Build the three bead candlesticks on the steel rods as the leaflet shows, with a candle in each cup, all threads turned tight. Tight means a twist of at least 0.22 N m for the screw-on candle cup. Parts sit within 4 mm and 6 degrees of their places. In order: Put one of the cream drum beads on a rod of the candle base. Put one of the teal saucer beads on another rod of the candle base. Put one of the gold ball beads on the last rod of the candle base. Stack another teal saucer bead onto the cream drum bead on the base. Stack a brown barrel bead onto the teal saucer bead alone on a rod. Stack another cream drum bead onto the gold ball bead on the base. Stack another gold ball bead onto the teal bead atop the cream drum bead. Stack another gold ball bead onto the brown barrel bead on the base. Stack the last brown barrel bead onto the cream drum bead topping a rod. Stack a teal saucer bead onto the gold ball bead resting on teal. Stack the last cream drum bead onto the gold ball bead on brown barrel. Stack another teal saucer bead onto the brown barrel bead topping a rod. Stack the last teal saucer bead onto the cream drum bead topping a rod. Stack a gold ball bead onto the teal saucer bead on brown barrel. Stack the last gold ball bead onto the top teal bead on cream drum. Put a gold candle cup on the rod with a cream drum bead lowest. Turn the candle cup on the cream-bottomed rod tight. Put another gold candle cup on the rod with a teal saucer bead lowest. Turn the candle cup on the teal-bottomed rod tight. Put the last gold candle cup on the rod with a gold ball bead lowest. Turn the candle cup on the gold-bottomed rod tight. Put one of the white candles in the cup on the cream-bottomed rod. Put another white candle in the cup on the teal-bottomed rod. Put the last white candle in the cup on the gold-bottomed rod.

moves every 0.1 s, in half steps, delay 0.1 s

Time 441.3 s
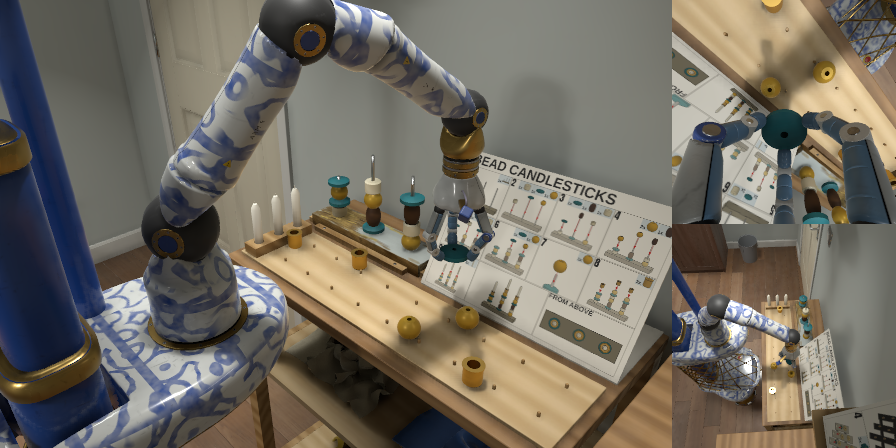C528 R546630470500600500418500557047t500469647i527516646m472517647e486527432

R462460601
R462462601502502501500
R464464602502504501500
R462464601
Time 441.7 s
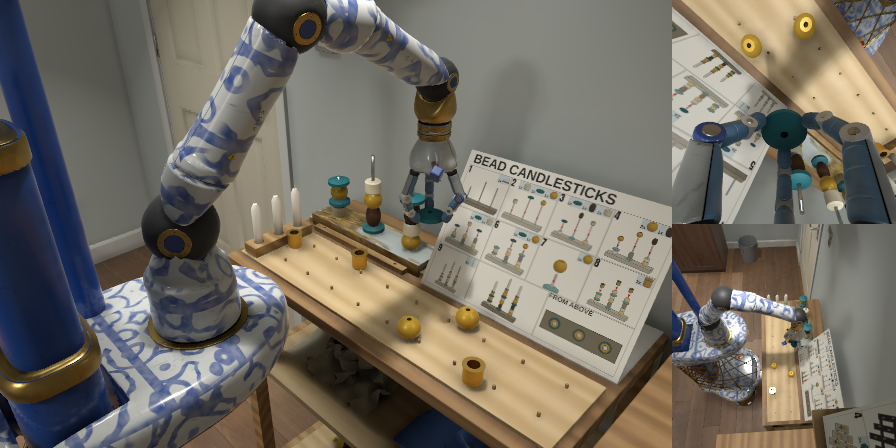C528 R538622489499600500419500558047t500469647i527516646m472517647e483526438

R462466601500502500500
R459466602
R459468602500502500500
R461468603502502501500
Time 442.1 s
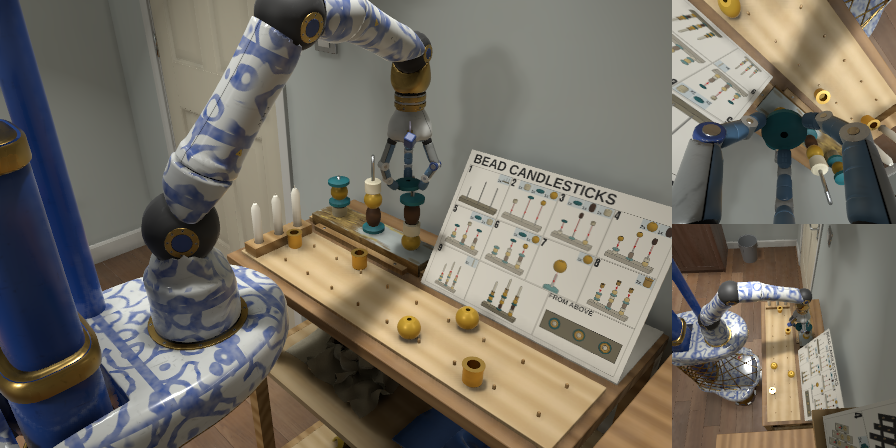C528 R529614513499600499420500560047t500469647i527516646m472517647e483528450

R460470605502502501500
R458472604i489494496m511492495
R458478600
R463486589
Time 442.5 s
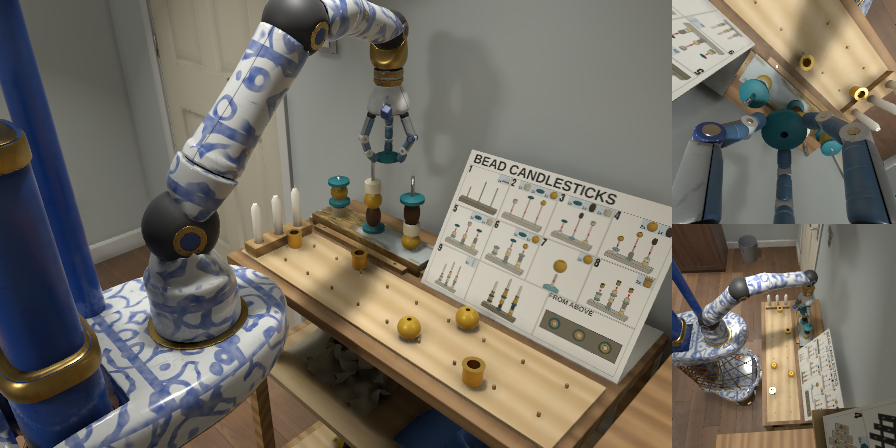C528 R521609532499600499420500560047t500468647i527516646m472516646e483532460

R469496572502502501500
R482506544
R491510520
R497506507501500498500
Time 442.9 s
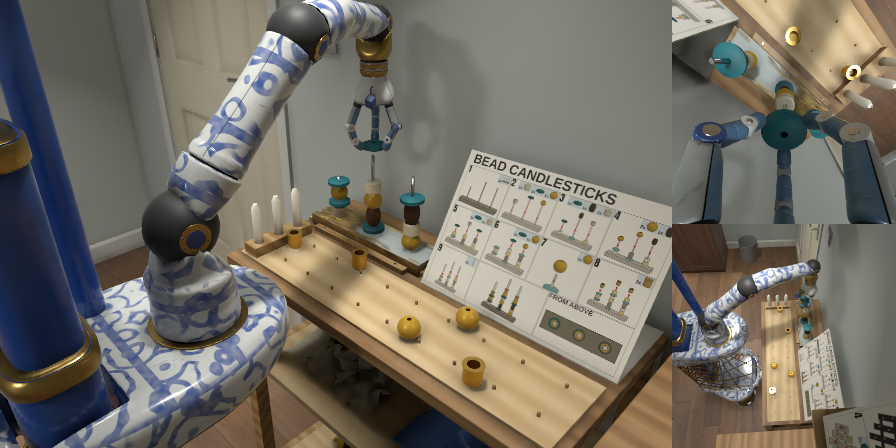C528 R516609544499600499421499561047t500468647i527516646m472516646e484538471

R499502502
R500500500
hold
hold
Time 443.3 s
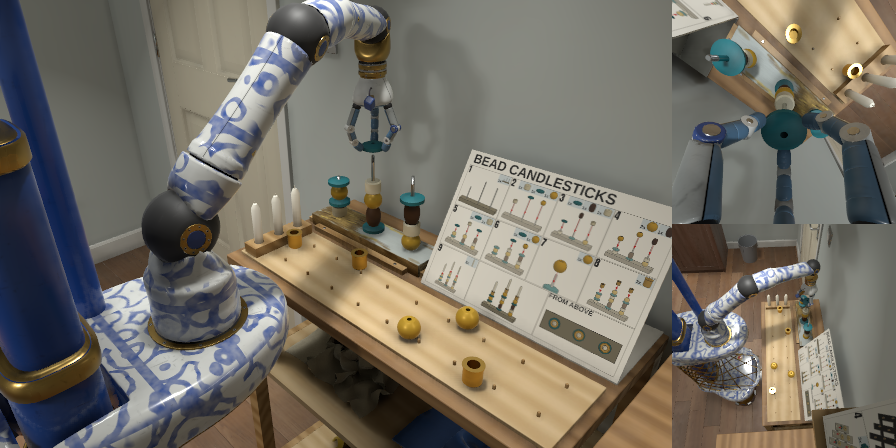C528 R516609545499600500421500561047t500468647i527516646m472516646e483538471

R500504500
R499508497
R499514497e509504495
R501520498
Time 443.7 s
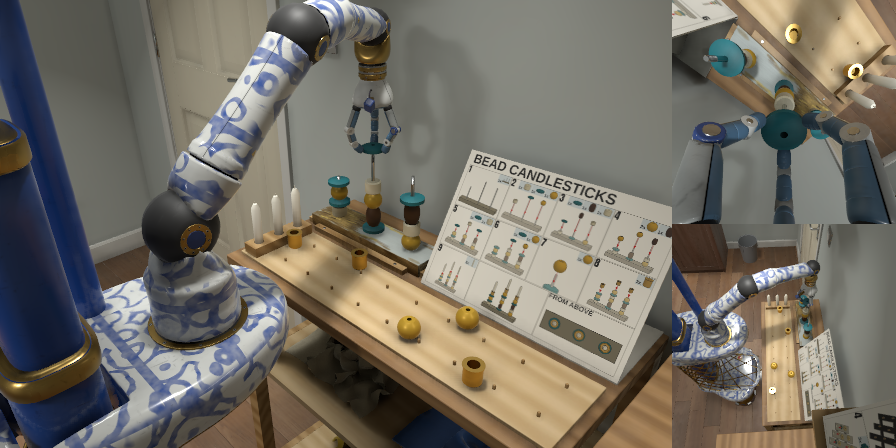C528 R516611545499600500421500561047t500468647i527516646m472516646e483538471

R501530498
R500536500
R500550500i490494497m511493497
R500562500
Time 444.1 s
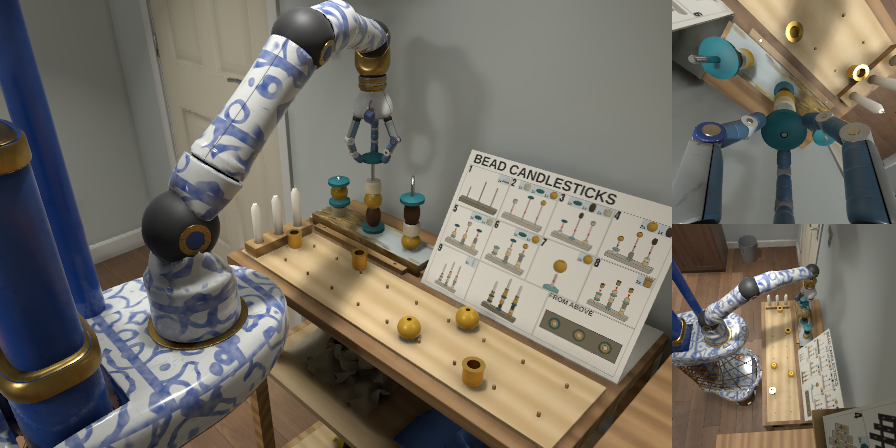C528 R516617545499600499421500561047t500468647i527516646m472516646e485539471

R500556500
R500538500
R501518498
hold
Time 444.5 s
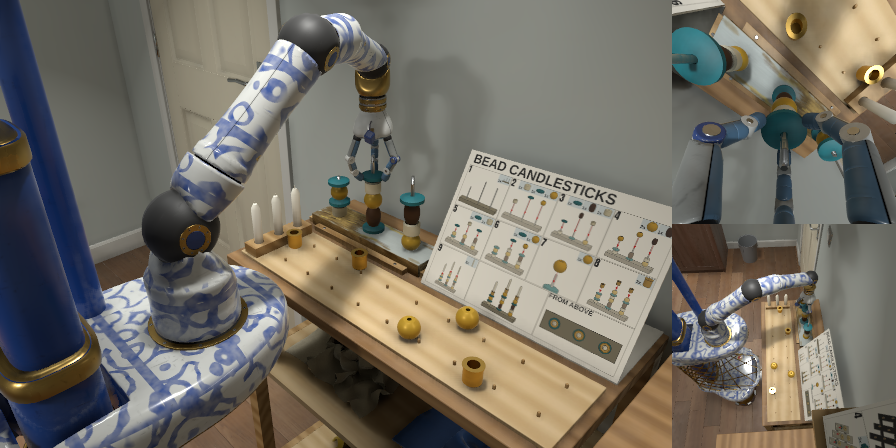C528 R516628545499600499421500561047t500469647i527516646m472516647e487542472

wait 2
R500498500t500506498i494495498m508496498
R500494500t500501500i498499500m502499500
R498476499t500499500i501500500m499500500
R501456498
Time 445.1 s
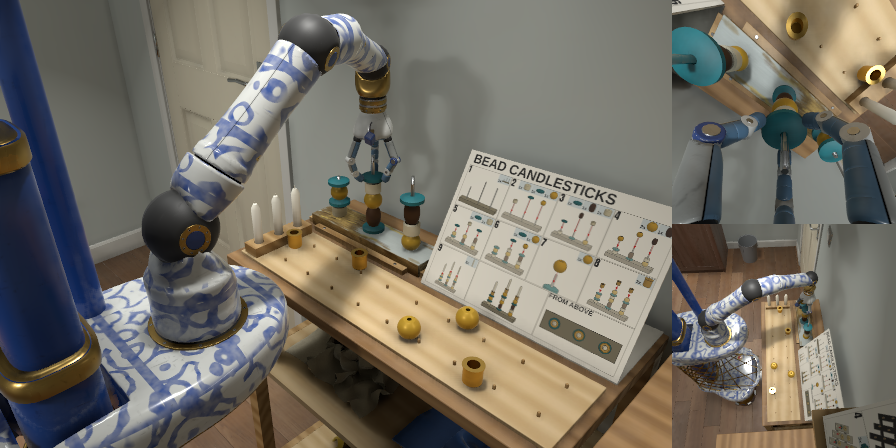C528 R516627545499600500421500561049t500468647i528516647m472517647e487542472

R513450491t500499500i500501500m499500500
R527456480t500499500i501501500m499500500
R545460459t500497500i503502500m498501500
R559464439500502500500i503501500
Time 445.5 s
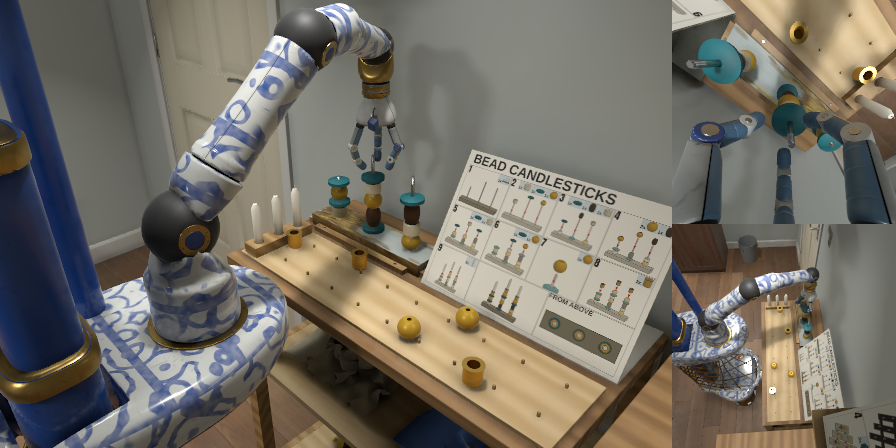C528 R519618542499600500421500561051t500466647i528517647m470517647e487539468

R567474423
R566486416500502500500
R561498411
R556510407498504499500
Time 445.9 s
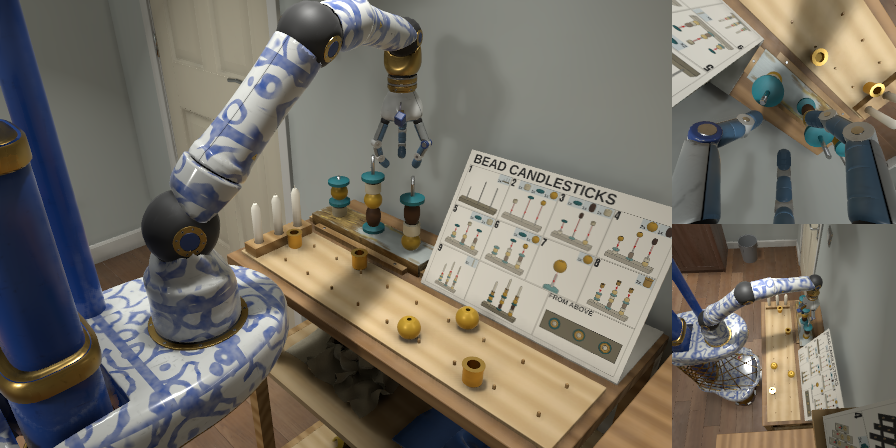C528 R531613528499600500422499562056t500464647i531518647m469518647e489536460

R553520405
R546528405500504500500
R540534404
R536542404499502502500
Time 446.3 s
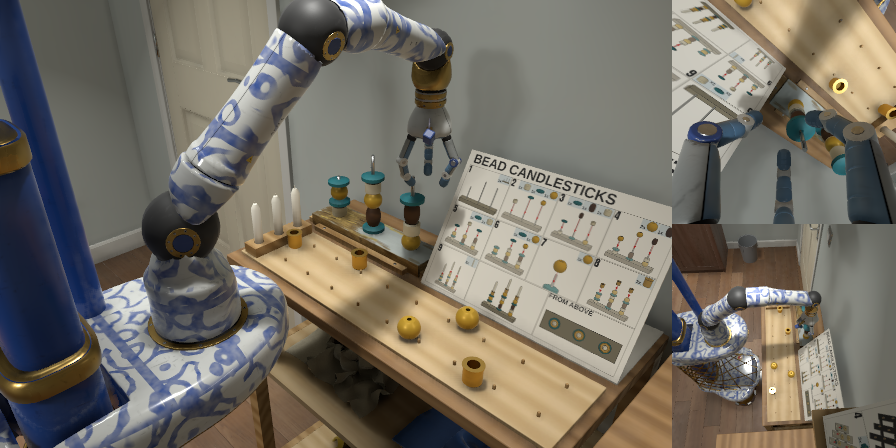C528 R544618506500600501423499564056t500464647i531518647m469518647e490533447

R532548407497502501500
R530554408498504499500
R522556409
R519560412500502500500
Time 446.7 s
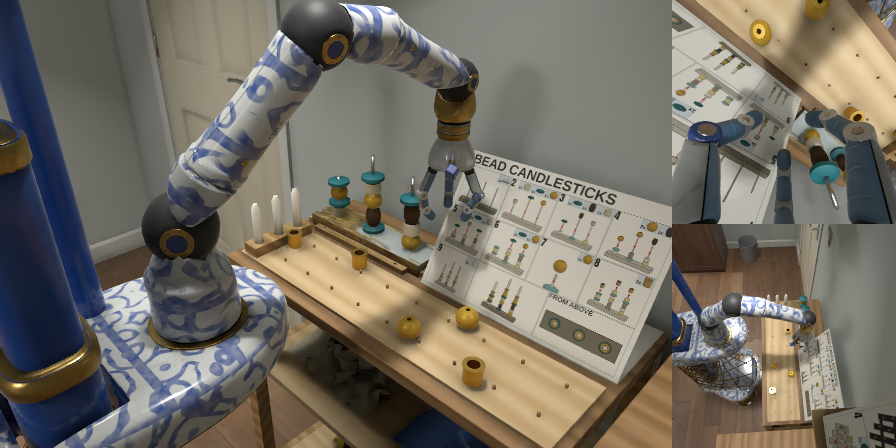C528 R550627489499600500424499565056t500464647i531518647m469518647e492533441

R517564415500502500500e519512458
R515570416500504500500
R510570421
R506570430
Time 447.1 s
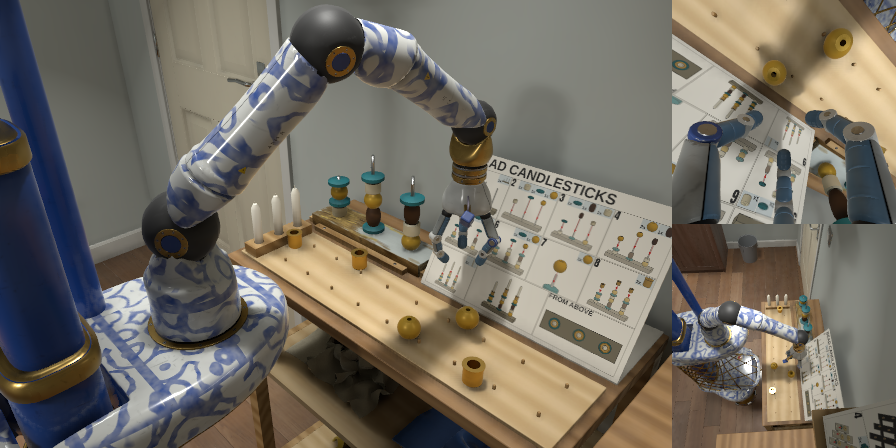C528 R553640471499600501426499567056t500464647i531518647m469518647e496535433

R504558449
R502542468
R499522484
R498508495500502500500
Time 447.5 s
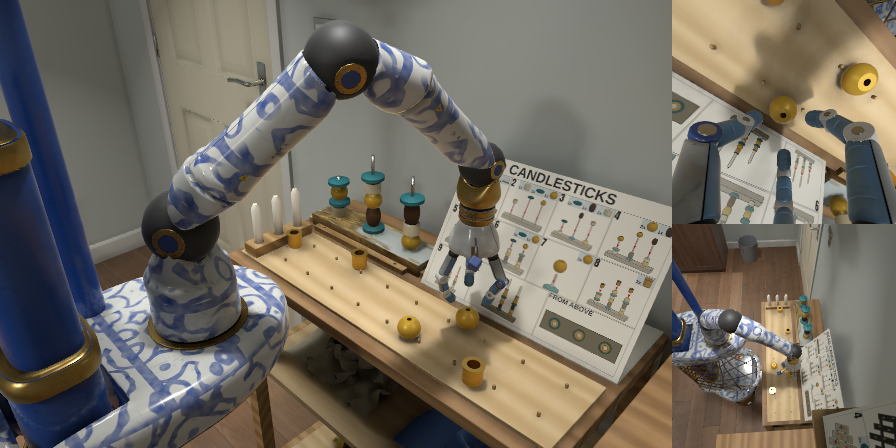C528 R554653460499600501426499567056t500464647i531518647m469518647e500539428

hold
hold
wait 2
R502498501
hold
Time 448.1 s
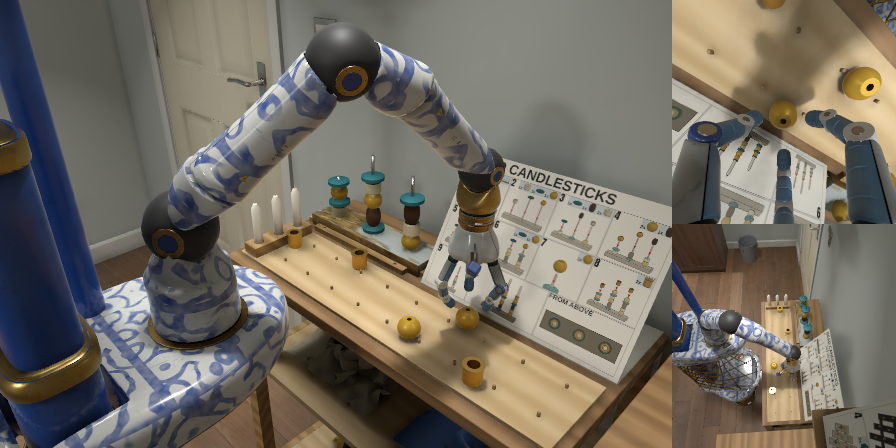C528 R554654459499600501427499568056t500464647i531518647m469518647e500539428

hold
hold
R500518500
R500536500t500504500i497498500m503498500
R500542500t500504499i496498499m504498499
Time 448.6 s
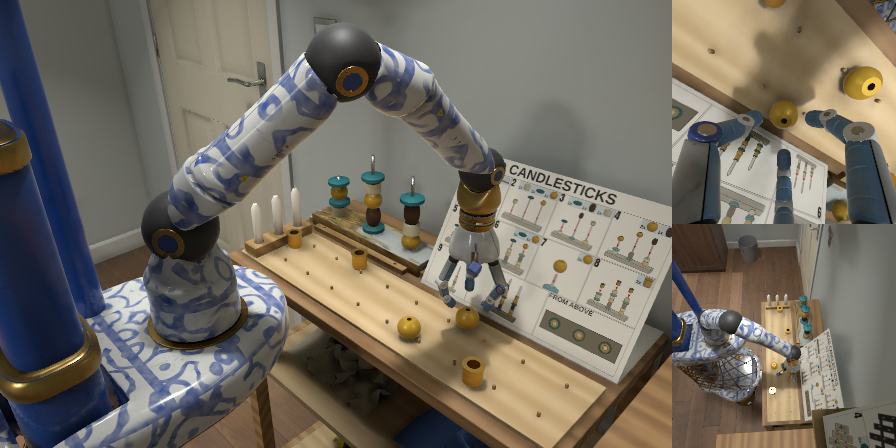C528 R554655459499600501427499568056t500464647i531518647m469518647e501540428

R500538500t500507498i492495498m508495498
R498532499t500502500i499499500m502499500
R500526500t500504499i496497499m504498499
R500514500t500498501i502501501m498501501
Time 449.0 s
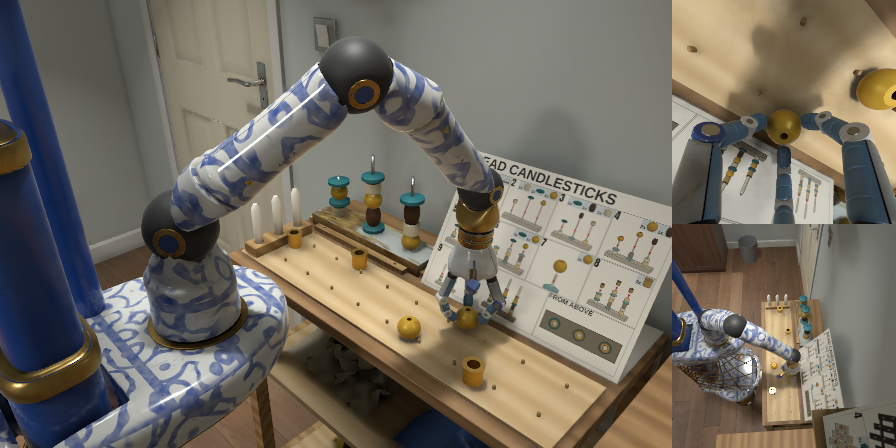C528 R554663459499600501427499568043t500470646i525515646m474515646e504544429

R500506500
hold
Rt500502500i498499500m502499500
Rt500505500i496498500m504498500
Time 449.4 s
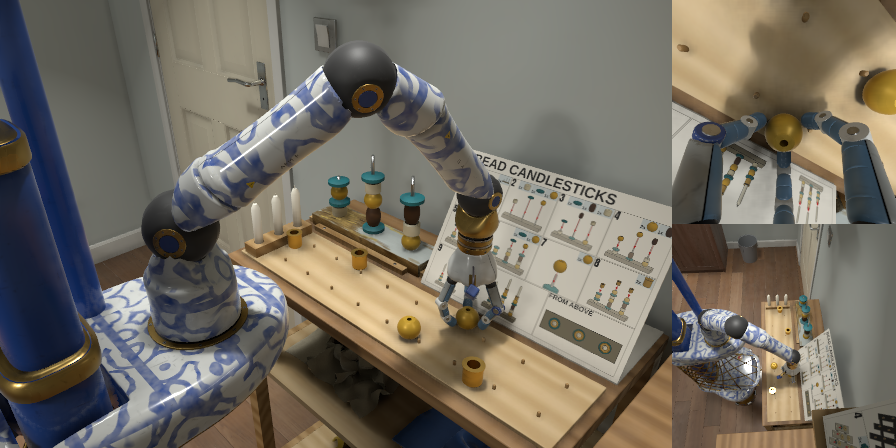C528 R554665459499600501427499568046t500468647i527515646m473515647e505545429

Rt500505500
Rt500505500i496498500m504498500
Rt500502499i498499499m502499499
Rt500505498i494496497m506496497
Rt500508497i490494496m510494496
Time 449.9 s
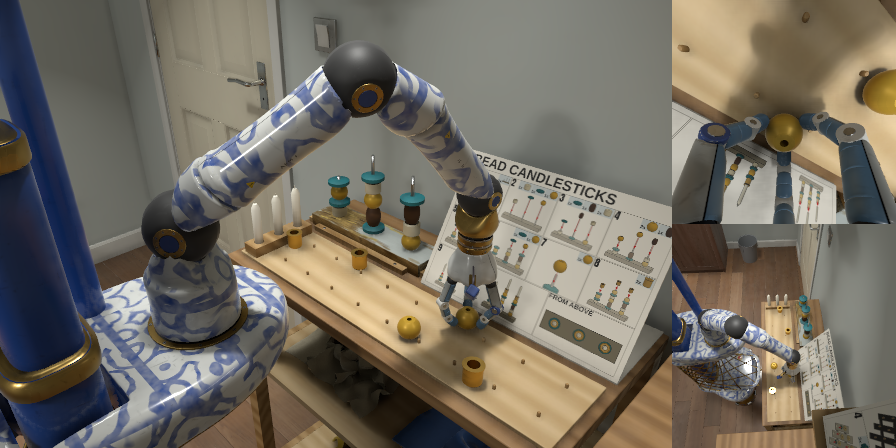C528 R554665459499600501427499568040t500472647i524514647m476514647e505545429

Rt500509497i489493496m511493496
R500496500
R499480502i490494496
R498460508
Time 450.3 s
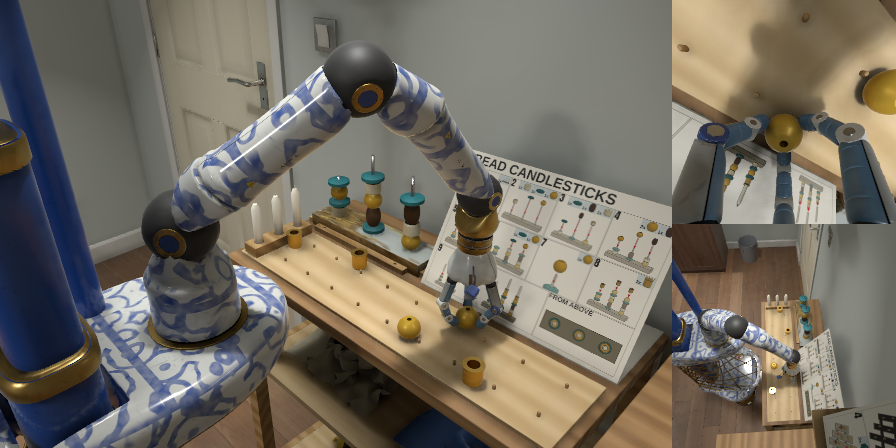C528 R554664459499600501427499568038t500473646i523513646m477513646e504544429

R493440525500498500500
R491428544
R486422558500498500500
R484420568500498500500
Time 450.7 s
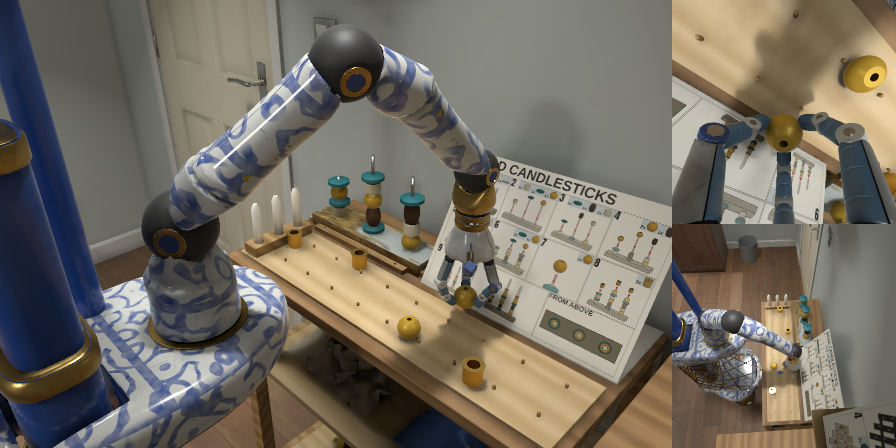C528 R553652466499600501426499567038t500473646i523513646m477513646e498538432

R481420569499496502500
R480422572499496502500
R481426575500496500500
R480428577500496500500
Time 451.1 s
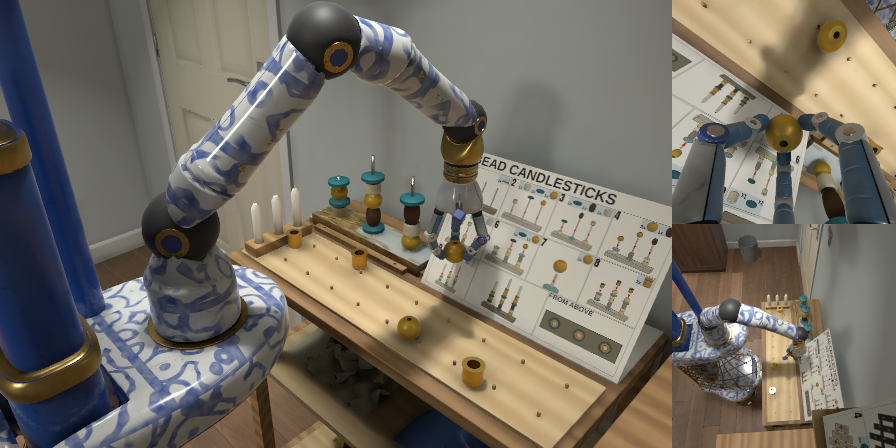C528 R550637478499600500424499566038t500473646i523513646m477513646e494533436

R479432578
R478434580500496500500
R475438583
R473442587501496503500
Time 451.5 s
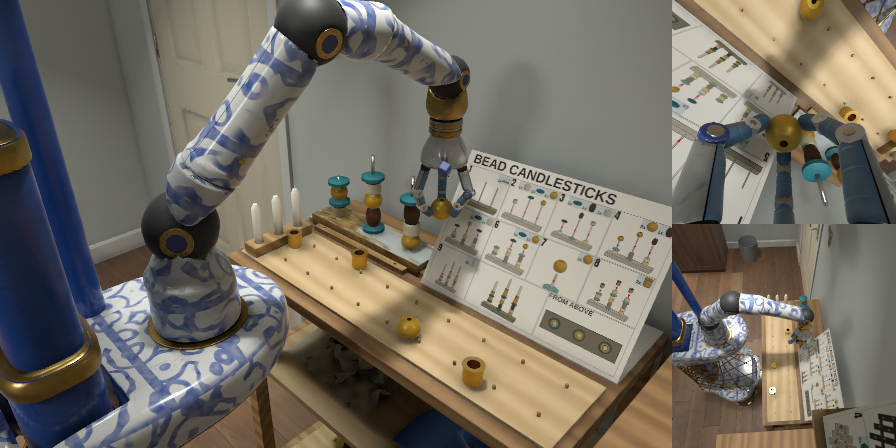C528 R544621497500600500422500563038t500473646i523513646m477513646e489531445

R471452590
R471462590500498500500
R473476578
R478490562500498500500
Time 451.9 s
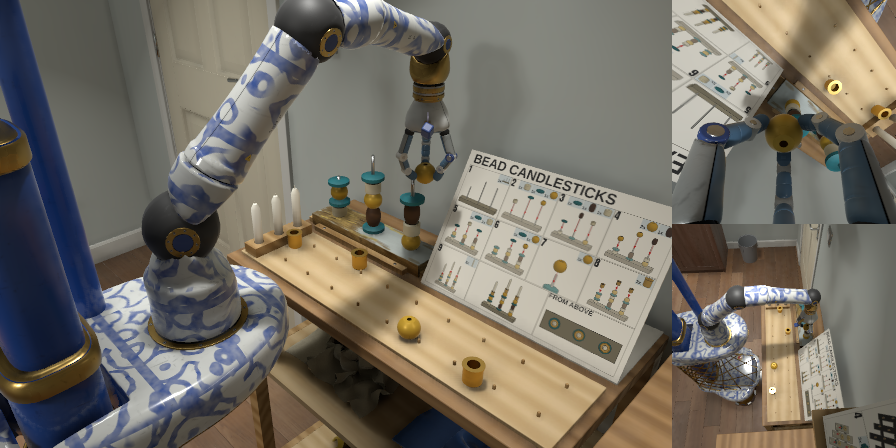C528 R539612513499600500422499562038t500473646i523513646m477513646e489533452

R486502540
R493506521
R497506507
hold
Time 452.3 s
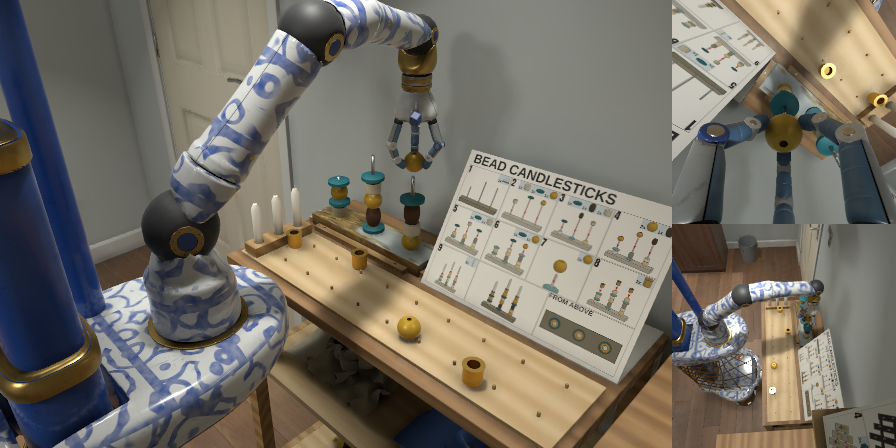C528 R536611522499600499421500561038t500473646i523513646m477513646e489535458

hold
hold
R499502497503498499500
R499506497505498498500
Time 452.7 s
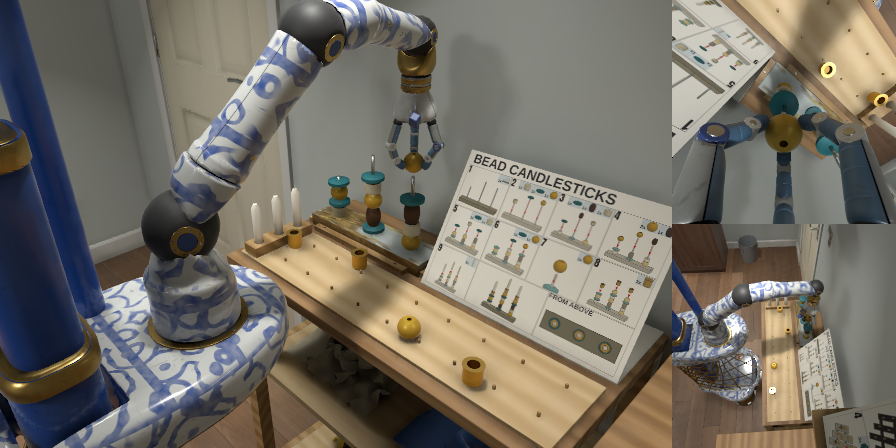C528 R536612523499600500421499561038t500473646i523513646m477513646e489535457

R498512499
R500518500
R502522501
R501526498
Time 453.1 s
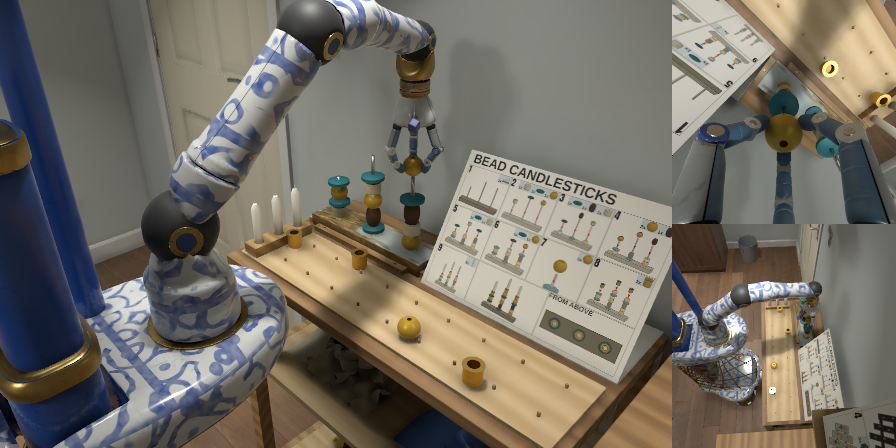C528 R535615523500600502420499561038t500473646i523513646m477513646e490535457

R500538500
R500546500
R500542500
R498532499
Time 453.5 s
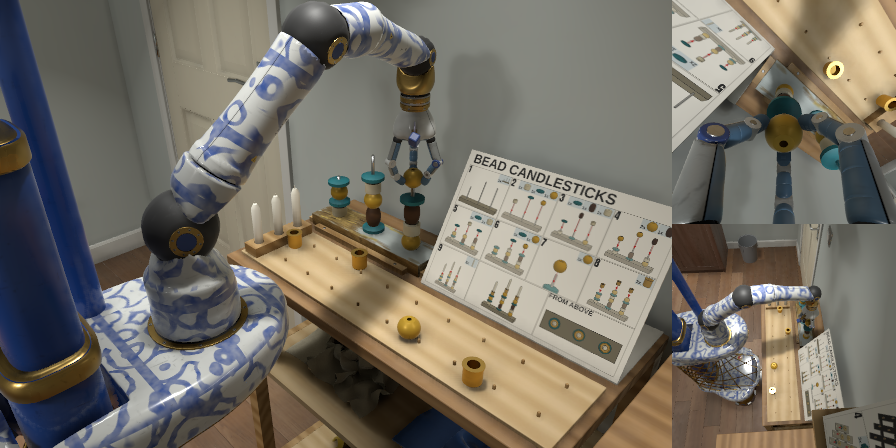C528 R536623523500600502420499561038t500473646i523513646m477513646e491537458

R498516499
R500504500
hold
hold
R500498500t500507498i493496498m508495497
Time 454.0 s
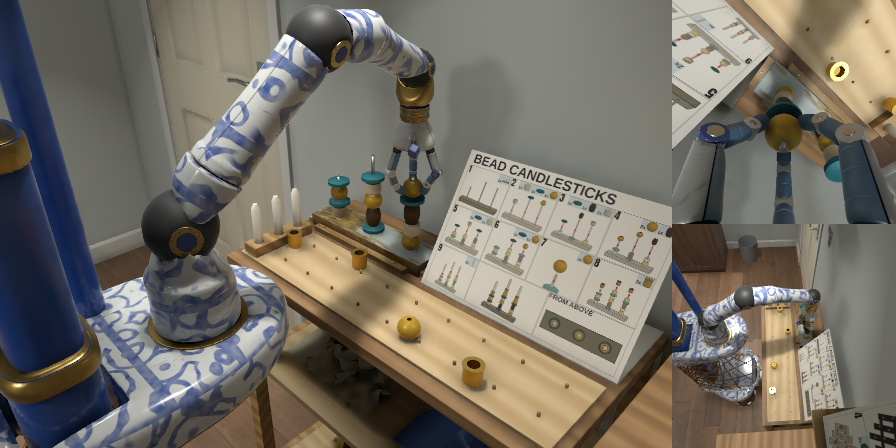C528 R535626523500600502421499561038t500473646i523513646m477513646e492537458

R500494500t500502499i498499499m503498499
R500474500t500499500i501500500m499500500
R499454497500502500500
R498444486500506500500t500499500m499500500
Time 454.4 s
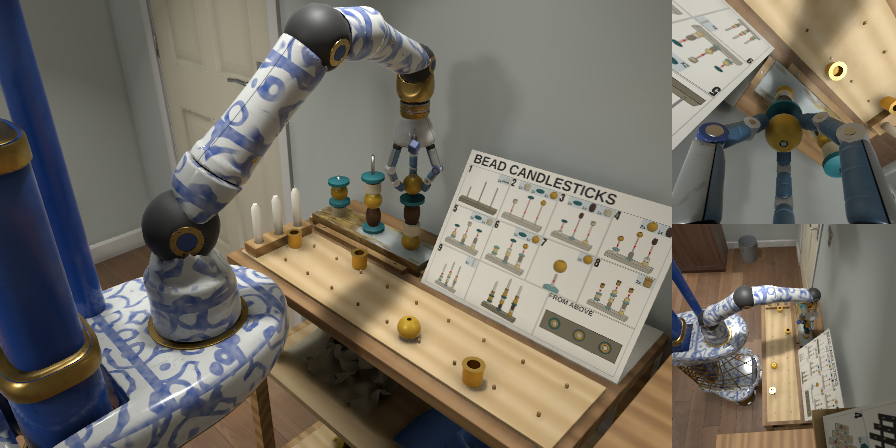C528 R535623523500600502421499561040t500471647i525514646m476514647e491537457

R498448471500512500500t500499500i501501500m499501500
R496460447500516500500t500495500i504503500m497502500
R493478426500520500500t500493500i506504500m495503499
R491500410499524502500
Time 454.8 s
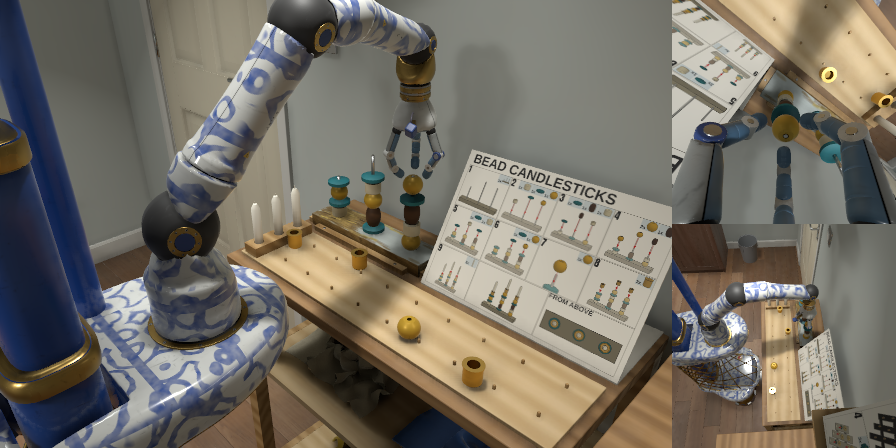C528 R535613515501600502426499568046t500468647i527515646m473516647e486531453

R488518402499530502500m497502500
R487534399499534502500i502501500
R486546401499536502500
R487554406497536503500
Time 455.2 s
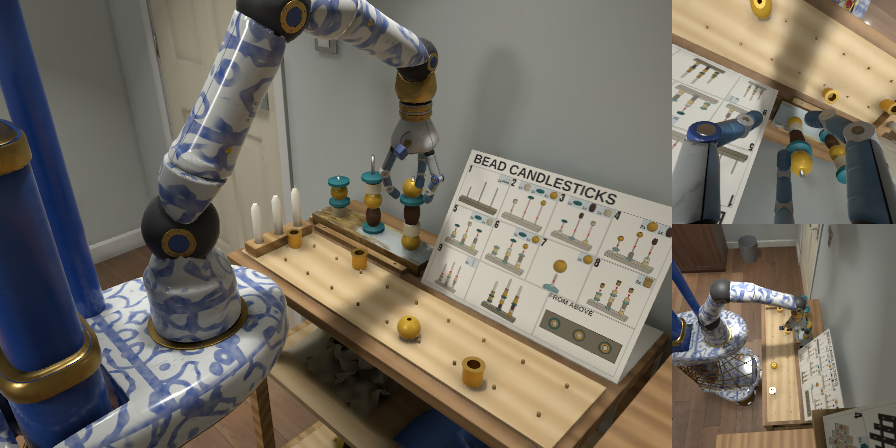C528 R532618494501600502443498582056t500464647i531518646m468518647e478524443

R487560410497536503500
R488562413499536502500
R489566415499534502500
R488570417497534501500e510504478
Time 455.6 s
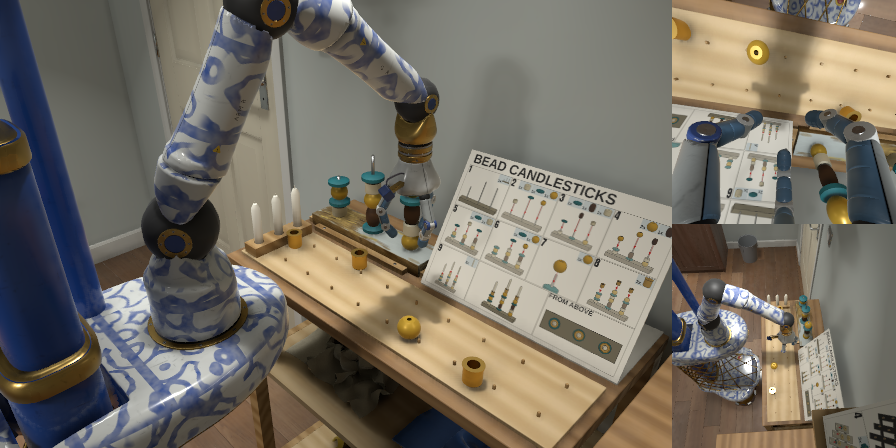C528 R530631476500600502467498594056t500464647i531518646m469518647e475521438

R488572422498532499500
R489572424498528499500
R488570431500526500500
R490556449500518500500
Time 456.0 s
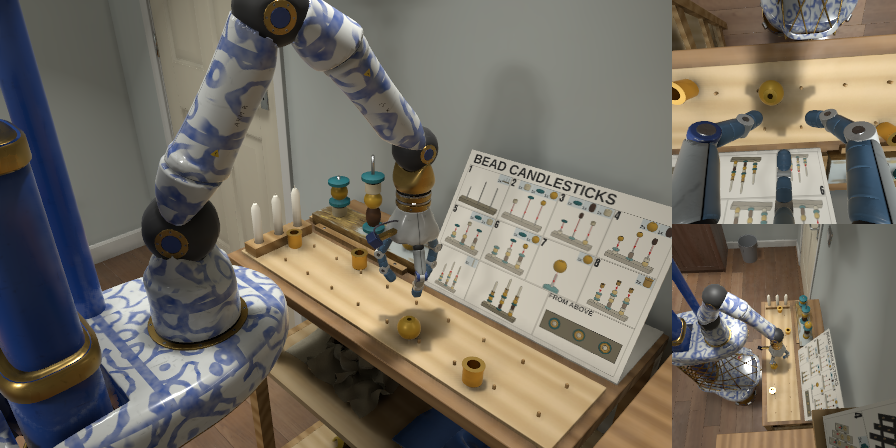C528 R528646459500600501488499599056t500464647i531518646m469518647e478523434

R494540466498512499500
R497522483
hold
R500500500500500500500
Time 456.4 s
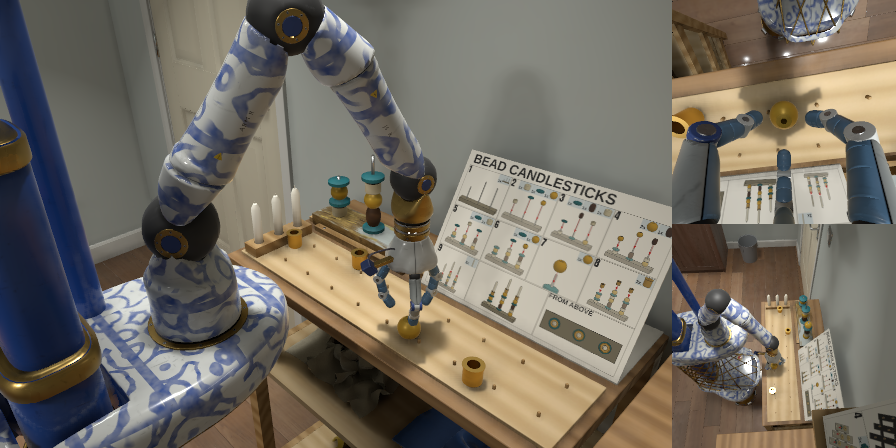C528 R526654453500600500496500600056t500464647i531518646m469518647e483525432

hold
R500502500
R500516500
R500532500t500503500i498499500m502499500
R502540501m503498500
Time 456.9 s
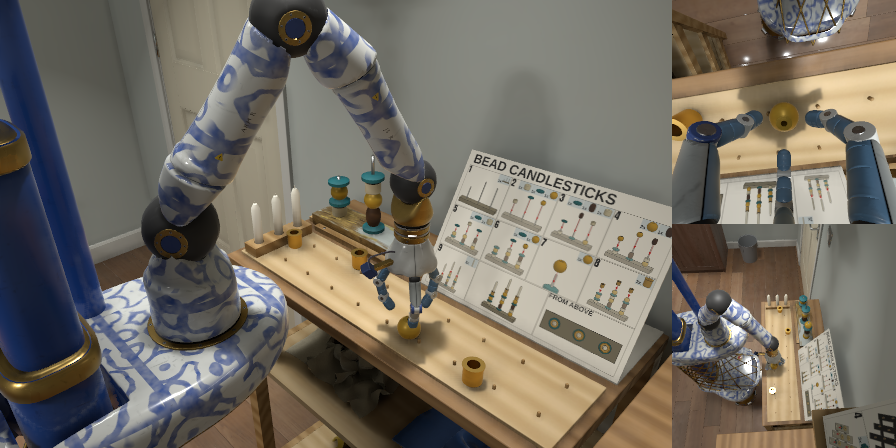C528 R526657453500600500496499600055t500464647i531518646m469518647e485527433

R500538500t500506498i493496498m507496498
R499532502500500500500t500502500i497499500m503499500
R500526500t500503499i497498499m503498499
R500514500t500499501i501501501m499501501
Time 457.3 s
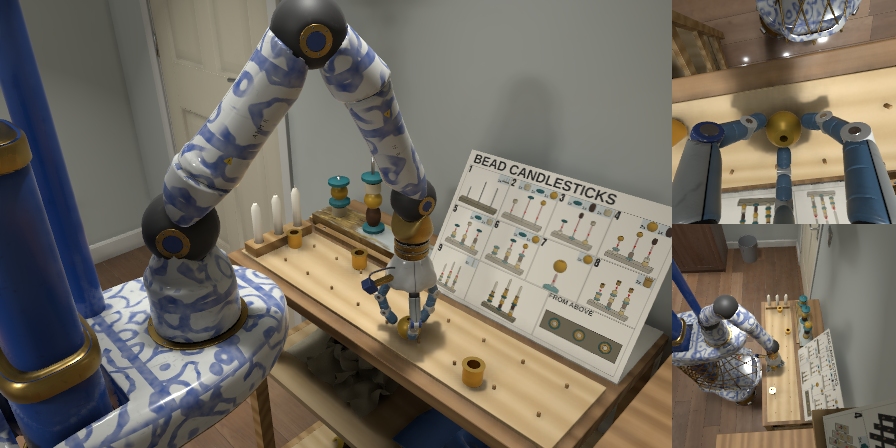C528 R526663453499600500496500600046t500469646i527515646m473516646e490530434

hold
hold
R500500500t500502500i499499500m502499500
Rt500505500i496498500m504497500
hold
